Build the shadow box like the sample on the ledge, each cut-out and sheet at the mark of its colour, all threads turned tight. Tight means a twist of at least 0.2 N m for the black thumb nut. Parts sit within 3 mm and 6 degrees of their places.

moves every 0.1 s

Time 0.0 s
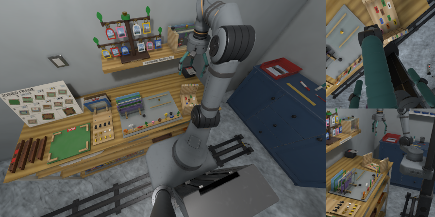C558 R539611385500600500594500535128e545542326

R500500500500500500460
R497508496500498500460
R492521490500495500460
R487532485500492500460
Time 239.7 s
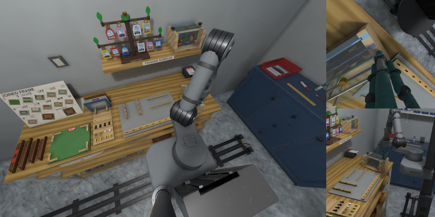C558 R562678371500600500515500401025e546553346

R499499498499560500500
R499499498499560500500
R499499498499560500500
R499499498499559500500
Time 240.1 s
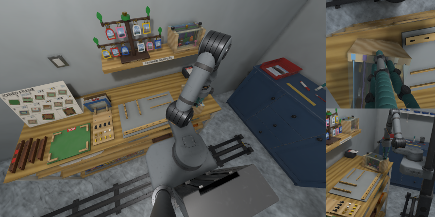C558 R562678371500600500432500427025e543554345

R499499498499559500500
R499499498499560500500
R499499498500556500500
R499499498500535501500
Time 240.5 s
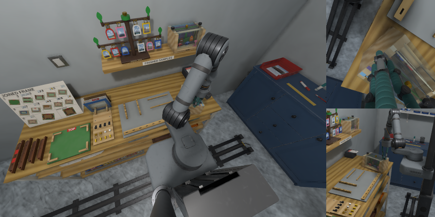C558 R562678371500600500400500505025e541555344

R499499499500513501500
hold
hold
R499499499499500500515
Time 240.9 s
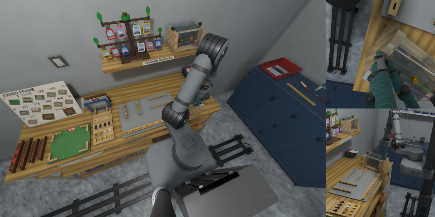C558 R562678371500600501401500516025e541556344

hold
R499499499500499501500
hold
R501500500500495500500
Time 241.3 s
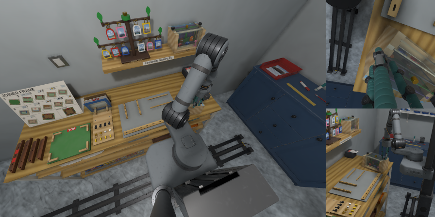C558 R562677371499600500401499516040e541556345

R500500500500475500500
R500500500500453500500
R500500500500443500500
R500500500500441500500
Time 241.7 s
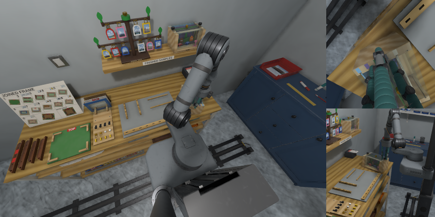C558 R562677371500600500409500459040e542555345

R500500501501441500500
R500500500501441501500
R500500500500441501500e509496503
R500500500500442500500
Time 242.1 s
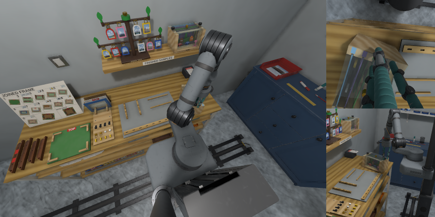C558 R562677371500600500474500403040e545553346

R501500500500441500500
R500499500500442500500
R499500500500442501500
R500500500500441501500
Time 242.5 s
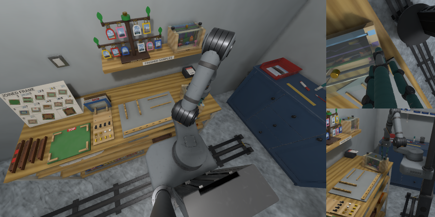C558 R562677371500600500549500413040e547552347

R501500500500442501500
R500500500501441500500
R500500500501441500500
R499500500500441500500
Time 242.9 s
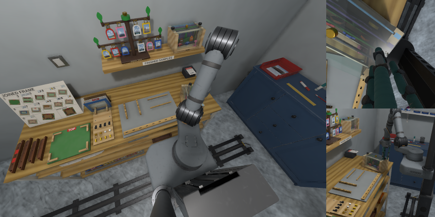C558 R562677371500600500599500483040e549551347

R500500501500442500500
R500500500500442501500
R500500500500441501500
R500500500500441500500
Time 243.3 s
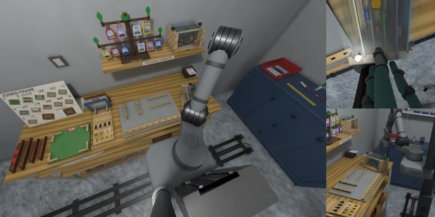C558 R562677371499600500568500573040e552551347

R500500500500441500500
R500500500500441500500
R500499500500441500500
R500499500500446500460
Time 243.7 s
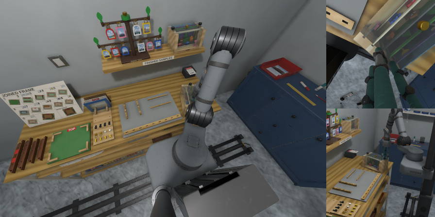C558 R562677371500600500485500599040e553551346

R500500500500466500500
hold
hold
hold
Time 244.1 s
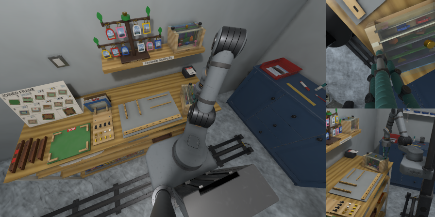C558 R562677371500600500457500590026e554551346

hold
R499500500500504500500
R499500500500524500500
R499500500500547500500
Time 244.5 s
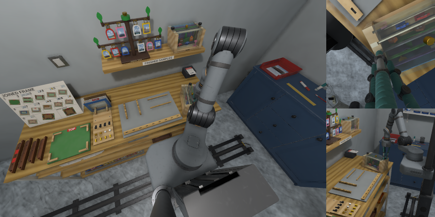C558 R562677371500600500471500596025e554551346

R499500500500557500500
R499500500500559500500
R500500500500559500500
R500500500500559500500
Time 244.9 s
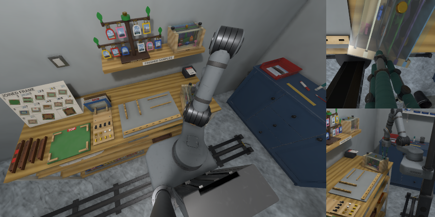C558 R562677371500600500554500584025e552551347

R500500500500559500500
R500500499500559500500
R500500499500559500500
R500500499500558500500
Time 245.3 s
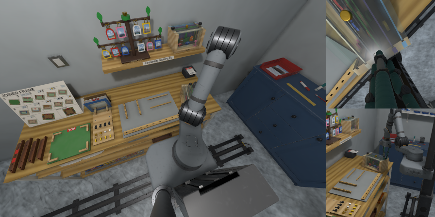C558 R562677371500600500599500511025e550551347

R500500499500559500500
R500500499500559500500
R500500499500559500500
R500500499499559500500
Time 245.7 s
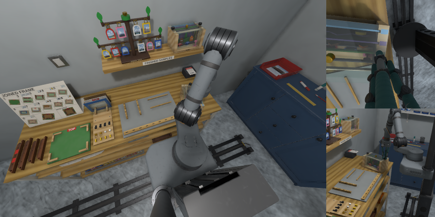C558 R562677371500600500572500430025e548552347

R499499498499559500500
R499499498500558500500
R499499498500559500500
R499499498499559500500
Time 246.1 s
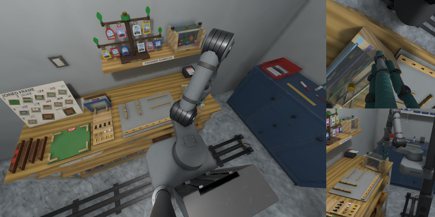C558 R562677371500600500491500400025e545553346

R499499498499559500500
R499499498500559500500
R499499498500559500500
R499499499499555500500
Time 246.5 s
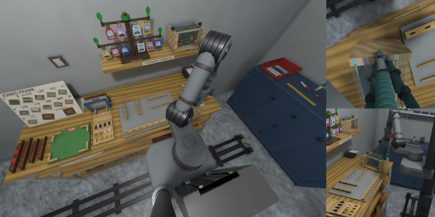C558 R562677371500600501418500443025e543554345

R499499499499536501500
R499499499500515500500
hold
R499499499500502500500
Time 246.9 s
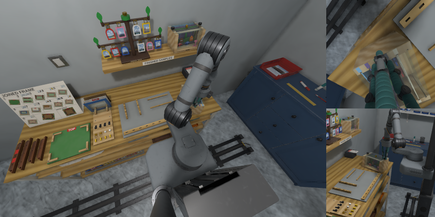C558 R562677371500600500404500470025e542555345

R499499499500501500514
hold
hold
hold
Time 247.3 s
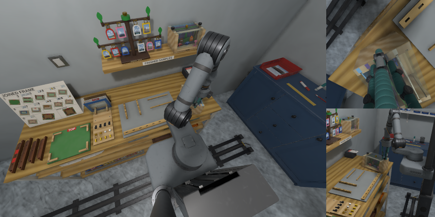C558 R562677371500600500404500471033e542554345

hold
hold
R501498500
R500484500
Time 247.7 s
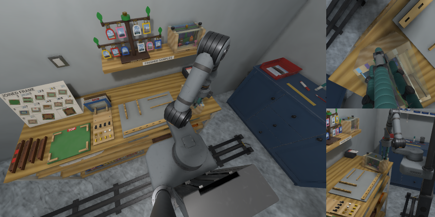C558 R562677371500600500404500471039e542554345

R499468496500500500540
R495459479500500500540
R490458463500500501540
R489465461499500501535
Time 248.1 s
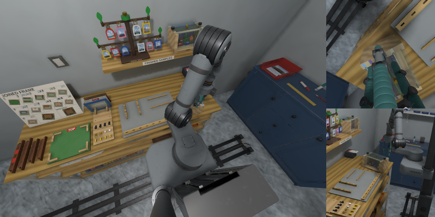C558 R560661363500600501404500472053e534545331

R491475468
R495488482
hold
hold
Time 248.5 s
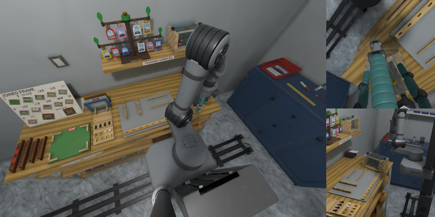C558 R558654354500600501404500472080e528541322

hold
R500500500500500500500
hold
hold
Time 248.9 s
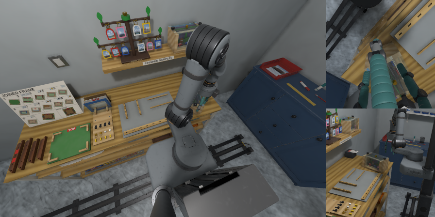C558 R558654354499600500404500472080e528541322

hold
hold
hold
hold
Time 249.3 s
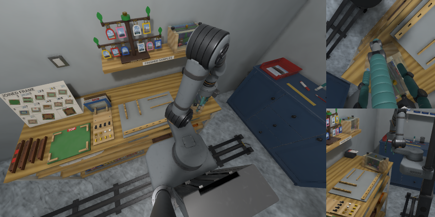C558 R558654354499600500404500472080e528541322

hold
hold
hold
hold
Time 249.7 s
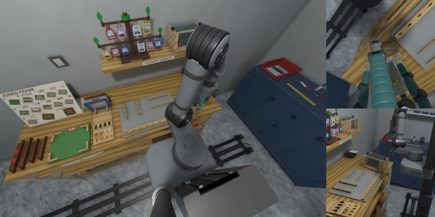C558 R558654354499600500404500472080e528541322

done
